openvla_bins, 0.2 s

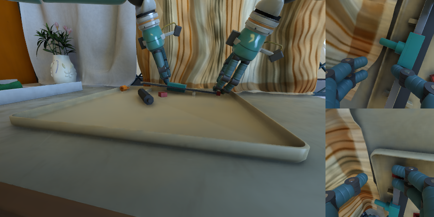R 171 -75 415, -25 67 69, -29 63 -72, 36, tips 0 -27 146, 12 26 146, -12 26 147. L 9 -105 463, 30 80 52, 4 54 -84, 35, tips 0 26 145, 12 -26 146, -12 -26 146. Base. Head 0 16. Camera 82, 0 -96 -28

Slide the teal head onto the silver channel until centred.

128 128 128 128 128 128 86 128 128 128 128 128 128 128 128 128 128 128 128 128 128 128 98 128 128 128 128 128 128 128 128 128 128 128 128 128 128
